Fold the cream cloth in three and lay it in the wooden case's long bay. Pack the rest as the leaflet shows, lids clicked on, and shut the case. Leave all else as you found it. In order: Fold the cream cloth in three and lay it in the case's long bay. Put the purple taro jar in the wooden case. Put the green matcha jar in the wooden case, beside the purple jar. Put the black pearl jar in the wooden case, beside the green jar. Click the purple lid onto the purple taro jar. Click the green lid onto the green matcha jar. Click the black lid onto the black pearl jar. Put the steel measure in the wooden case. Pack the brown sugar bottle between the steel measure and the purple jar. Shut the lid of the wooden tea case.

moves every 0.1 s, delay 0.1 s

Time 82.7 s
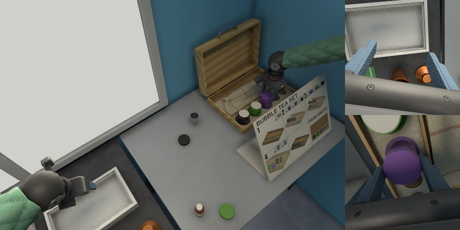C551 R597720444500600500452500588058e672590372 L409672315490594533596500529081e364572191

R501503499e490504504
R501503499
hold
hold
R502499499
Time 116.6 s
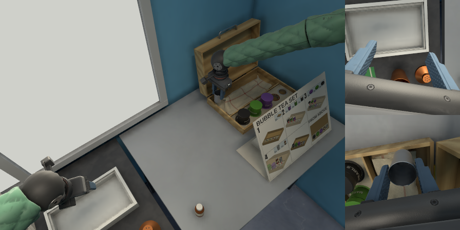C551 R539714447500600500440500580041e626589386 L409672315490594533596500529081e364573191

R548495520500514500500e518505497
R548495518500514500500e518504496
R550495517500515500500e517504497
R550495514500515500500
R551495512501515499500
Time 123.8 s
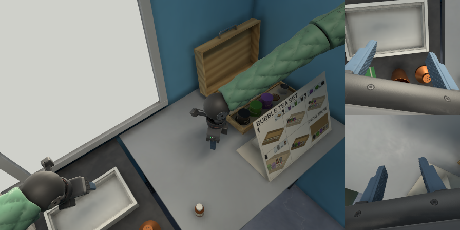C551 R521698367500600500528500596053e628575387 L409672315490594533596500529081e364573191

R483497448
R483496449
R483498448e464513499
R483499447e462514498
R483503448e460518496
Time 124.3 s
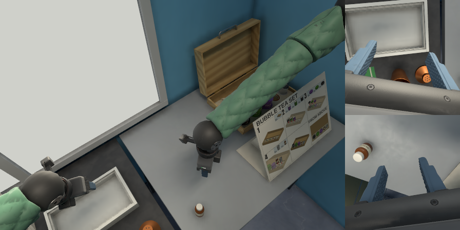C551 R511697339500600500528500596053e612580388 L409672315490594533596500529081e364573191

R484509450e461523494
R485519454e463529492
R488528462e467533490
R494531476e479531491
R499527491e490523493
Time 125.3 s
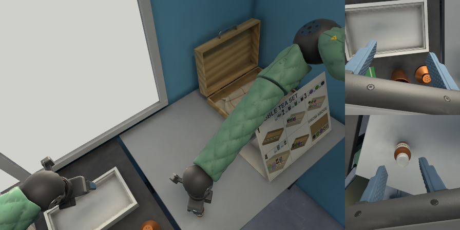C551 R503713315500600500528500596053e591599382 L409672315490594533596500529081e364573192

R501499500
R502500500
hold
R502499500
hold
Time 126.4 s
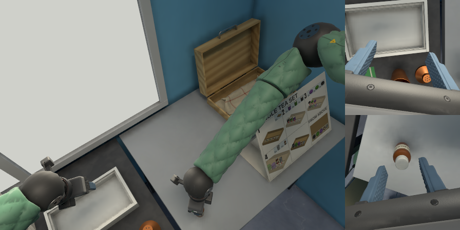C551 R503718315500600500528500596053e591602382 L409672315490594533596500529081e364573192

R502513499e495507497
hold
hold
R502498499500500500460
R502498499500500500460
R501499499500500500460
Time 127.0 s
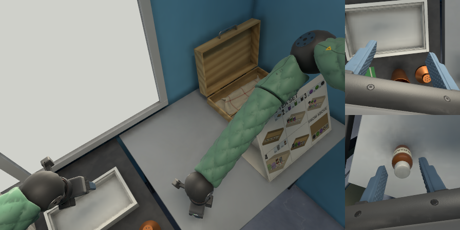C551 R504724314500600500528500596053e590606380 L409672315490594533596500529081e364573192

hold
R501499500500500500470
hold
R501497500
R502487499
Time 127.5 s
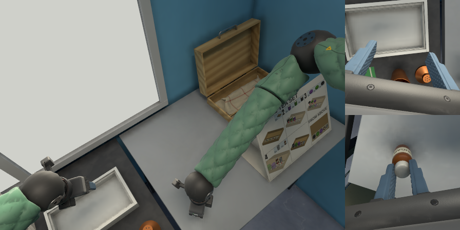C551 R504724314500600500528500596023e590606380 L409672315490594533596500529081e364573192

R502474500
R503462503e505475508
R506454508e508468509
R512457519e517464510
R517464530
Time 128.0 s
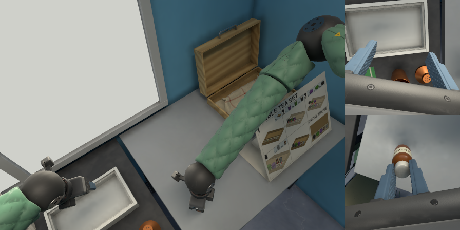C551 R505709316500600500528500596023e594595384 L409672315490594533596500529081e364573192

R521475539
R524487544
R525493546e534481503
R525495547e534481502
R524496546501500500500e531486500
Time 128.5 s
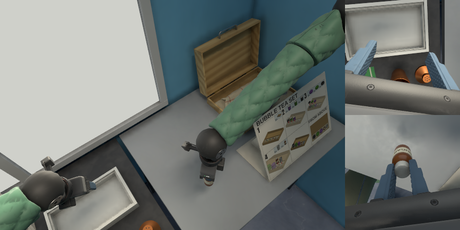C551 R515698338500600499528501596023e613580388 L409672315490594533596501529081e364573192

R525497546e532488499
R525497546e528489498
R526496546e527490497
R527496544e527492496
R528496544e526492496 Le499503506
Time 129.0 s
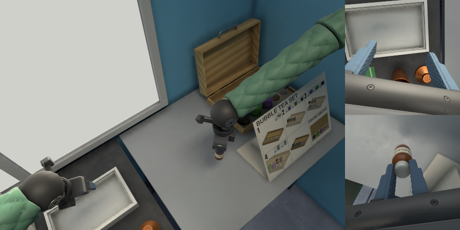C551 R528696363500600500528500596023e632573387 L409672315490594533596500529081e364573191

R529496545e526494495
R531497544e525495495 Le499505505
R531495541e524497494
R532497540e531511491
R533495540e530512490
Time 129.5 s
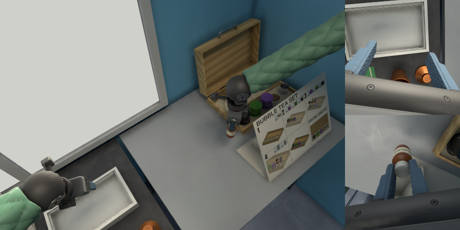C551 R544695387500600500528500596023e649569383 L409672315490594533596500529081e364573191

R535497539e522507492
R536497539e519501493
R537496539e518499493
R537496537e514500494
R538496535e514500494 Le499502506
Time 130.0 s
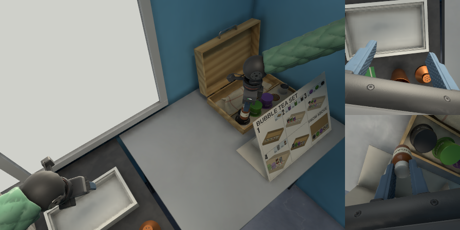C551 R562694410500600500528500596023e665570378 L409672315490594533596500529081e364573191

R539497534e513501494
R541497535e514503493
R541495535e510503495
R540497533e509503495
R541498533e507504496
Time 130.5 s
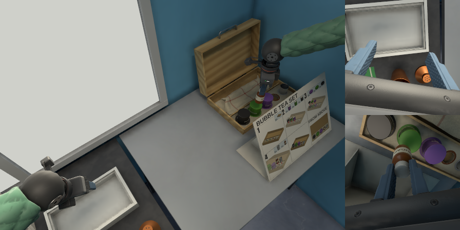C551 R583692429500600500528500596023e675569373 L409672315490594533596500529081e364572191

R541498534e505506497
R540503533e501510499
R538509531e497513501
R534519528e491518504
R529529523e486523506
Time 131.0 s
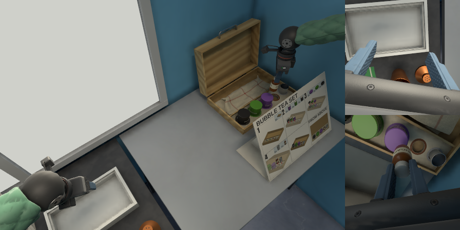C551 R604694448500600500528500596023e680572370 L409672315490594533596500529081e364573191

R517530513e484524507
R507526505e484522507
R502515500e487514506
hold
hold
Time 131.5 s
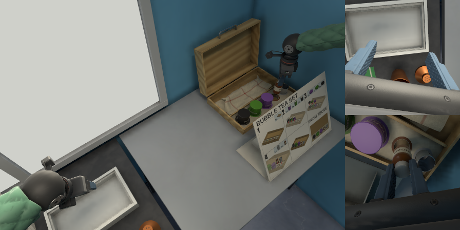C551 R613709455500600500528500596023e677581371 L409672316490594533596501529081e364573191

hold
hold
R500499499
R499499499
hold
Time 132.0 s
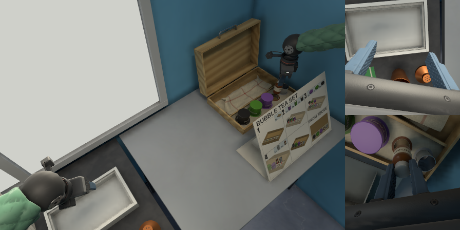C551 R612708455500600500528500596023e677580371 L409672315490594533596500529081e364573191

hold
hold
R501509498
R501519498
R501522499
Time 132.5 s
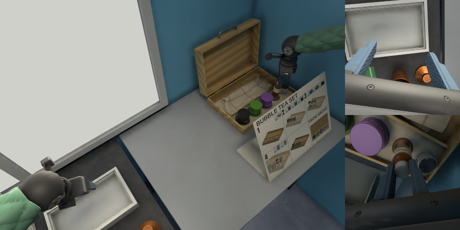C551 R612711454500600500528500596023e676582372 L409672315490594533596500529081e364573191

R502520499
R502517499e485514505
R501516499e484513505
R500508499
R501502499
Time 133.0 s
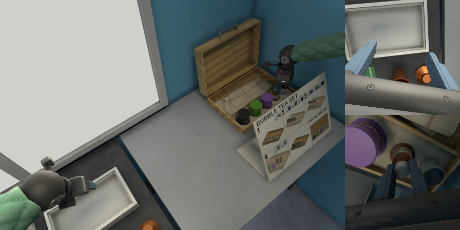C551 R612722454500600500528500596023e672588373 L409672315490594533596500529081e364572191

hold
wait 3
R502499499
hold
R503499499
hold
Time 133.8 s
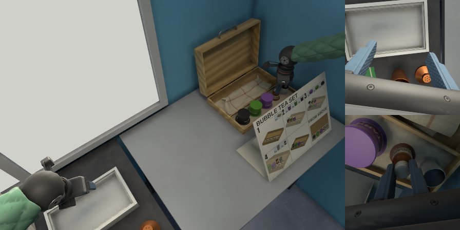C551 R612722454500600500528500596023e671589373 L409672315490594533596500529081e364572191

hold
hold
R501499499500500500512
hold
hold
hold
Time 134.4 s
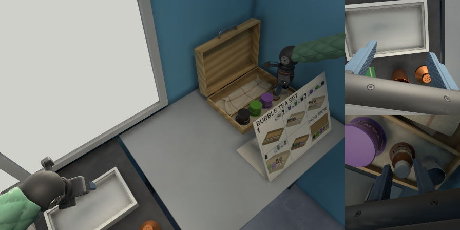C551 R613722454500600500528500596035e672589373 L409672315490594533596500529081e364572191

R501492499
R501482499
R499468500
R495457501e502481502
R488452502501498500500e500479503
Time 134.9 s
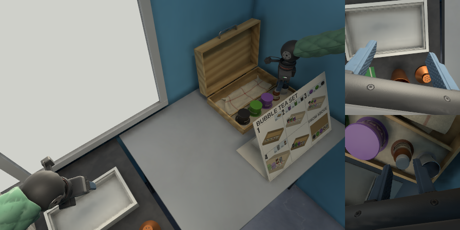C551 R612713455500600500528500596035e675585372 L409672315490594533596500529081e364572191

R480453503502494500500e495481505
R473458505503490501500e490485507
R466462508505487501500e485487509
R460466510506486501500e478489512
R458470511506486501500e476492512
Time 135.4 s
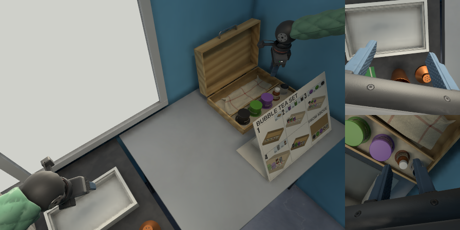C551 R598691458498600507512494599035e675572373 L409672315490594533596500529081e364573191

R460470515505487501500e471494514
R463472517505488501500e470497514
R465468523506488501500e470496513
R468471526505487501500e469499512
R472471528505487501500e469499512
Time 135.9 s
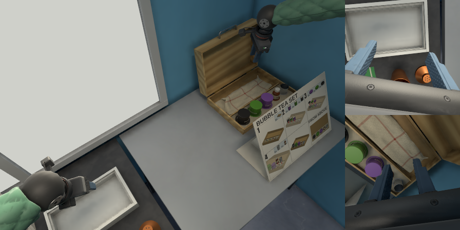C551 R576675468494599516488484598035e664567378 L409672315490594533596500529081e364572191

R473471531506485501500e469500511
R475472532507484501500e469503511
R476470535507484502500e468504511
R477470536507484502500
R479471536507485501500
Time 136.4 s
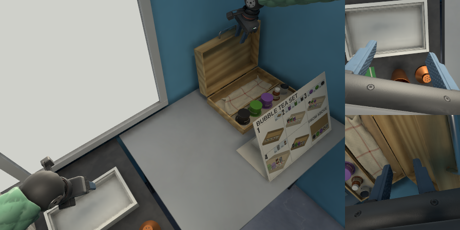C551 R561660486486596524461473588035e651564383 L409672315490594533596500529081e364572191

R483475533506488501500
R487481525504491501500
R492487516503494500500e471507506
R498493506e479504504
hold
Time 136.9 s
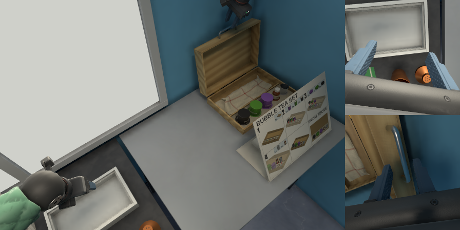C551 R553650501481594528446466577035e639566386 L409672316490594533596500529081e364573191

hold
hold
hold
R499508501
R498517503
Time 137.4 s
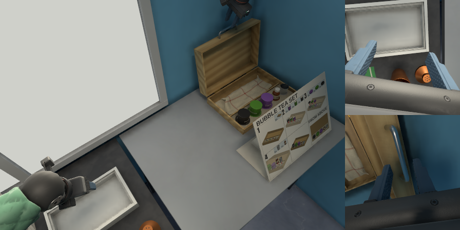C551 R553650501481594528446466577035e639566386 L409672315490594533596500529081e364572191

R498522504
R499519504
R499511502
R501502499
hold
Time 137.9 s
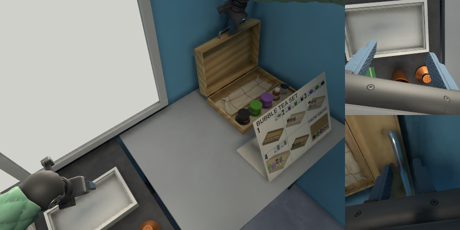C551 R551659503481594528446466577035e633572387 L409672316490594533596500529081e364572191

R502498498500500501465
R501498499
hold
hold
R502498498
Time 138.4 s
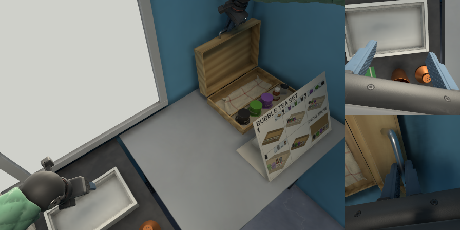C551 R551659503480594528447466577009e634573387 L409672315490594533596500529081e364572191

R505497493500500499500
R509495487499500498500e498496500
R515493479497499498500
R521493471496499498500
R526494463495500497500e524492495
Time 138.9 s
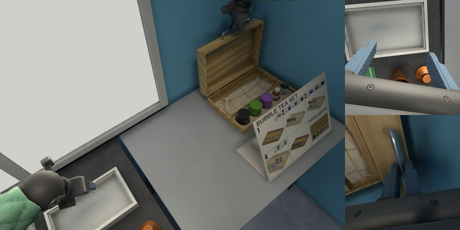C551 R556658497482595526446469578010e639569386 L409672315490594533596500529081e364572191

R529496459494500496500e525491494
R531500456494500495500e526493492
R531504457494500496500e525497492
R530508457493500496500e523498491
R530511458493500496500
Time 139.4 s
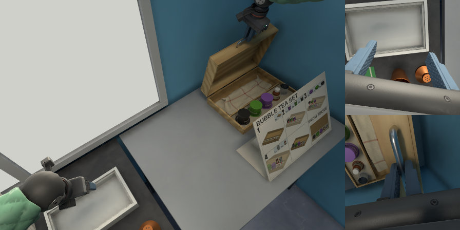C551 R571658475489598517444480580010e660562380 L409672315490594533596500529081e364573191

R529515459494500496500
R528518460494500496500e518507492
R528523461494500496500e513505494
R526526463494501496500
R526529464494501496500
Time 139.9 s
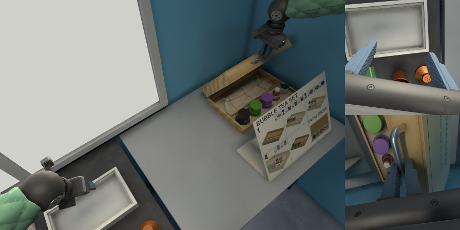C551 R586668453496600506442493581010e675561373 L409672315490594533596500529081e364573191

R524531467494500496500
R522534469494501497500e501514500
R521537471494501497500
R518536476494501497500
R516536478494501496500
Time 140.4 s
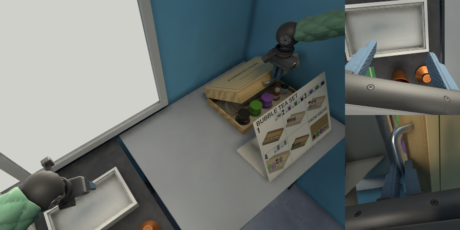C551 R598687436503600496442505581010e682567369 L409672315490594533596500529081e364573191

R514535482495501497500e490516505
R512535484496501497500
R510532487496501497500
R509531489496501497500
R507528492497501498500
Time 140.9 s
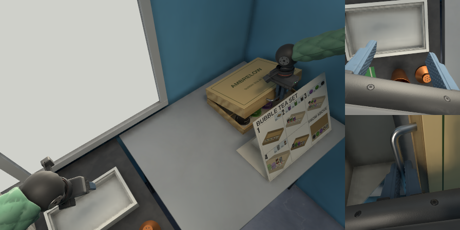C551 R604706427509599487443516581010e680576370 L409672315490594533596500529081e364572191

R506527493497501498500e485517506
R505524495497501498500e483515507
R503521496498501498500e483515507
R503518497498501499500e483515507
R502516498498501499500e485515505
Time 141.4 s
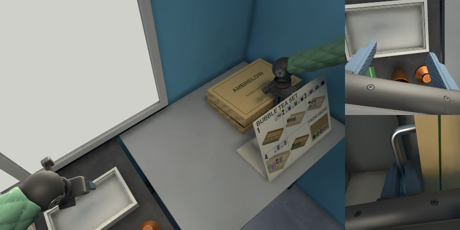C551 R606720424513598482444522580010e675583372 L409672315490594533596500529081e364573191

R502509499
R501504500
R501502500
R501501500
hold
